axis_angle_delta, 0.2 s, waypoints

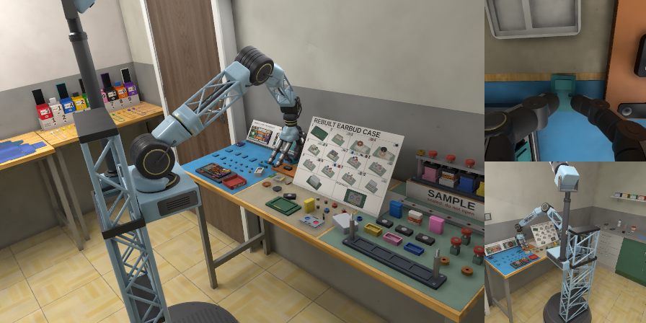R 786 279 24, -2 1 -100, -98 -18 2, 13, tips 0 -19 176, 30 125 157, 0 17 178, -30 123 159. Camera -138 -1312 851, 34 85 -41, 90 -42 -12

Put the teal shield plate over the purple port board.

position: 0.0 0.0 0.0; gripper: 0.6; thumb: 0.0 0.4 0.0; index: 0.0 0.0 0.0; middle: 0.0 -0.5 0.0; ring: 0.0 0.2 -0.2
